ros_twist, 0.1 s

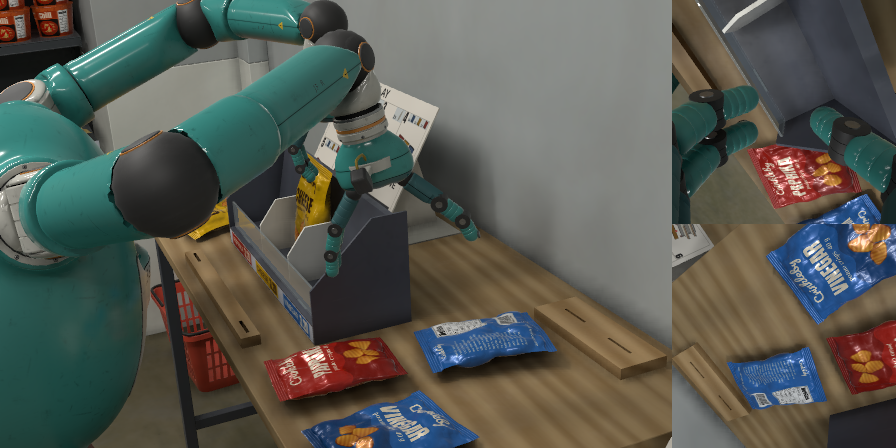R 407 -387 239, 21 -13 -97, -84 48 -24, 126, tips 0 -86 139, 12 85 140, -12 86 140. L 458 8 218, -3 9 -100, 85 -52 -7, 30, tips 0 24 145, 12 -23 147, -12 -23 147. Base. Camera 0 -1310 672, 31 88 -36, 93 -36 -7

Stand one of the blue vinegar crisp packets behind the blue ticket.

right_twist: {linear: {x: 0.160, y: 0.158, z: -0.107}, angular: {x: 0.35, y: 0.08, z: -1.16}}
right_gripper: {position: 0.126}
right_thumb: {thumb_x: 0.000, thumb_y: 0.000, thumb_z: 0.000}
right_index: {index_x: 0.000, index_y: 0.000, index_z: 0.000}
right_middle: {middle_x: 0.000, middle_y: 0.000, middle_z: 0.000}
left_twist: {linear: {x: 0.000, y: 0.000, z: 0.000}, angular: {x: 0.00, y: 0.00, z: 0.00}}
left_gripper: {position: 0.030}
left_thumb: {thumb_x: 0.000, thumb_y: 0.000, thumb_z: 0.000}
left_index: {index_x: 0.000, index_y: 0.000, index_z: 0.000}
left_middle: {middle_x: 0.000, middle_y: 0.000, middle_z: 0.000}
cmd_vel: {linear: {x: 0.000, y: 0.000}, angular: {z: 0.00}}
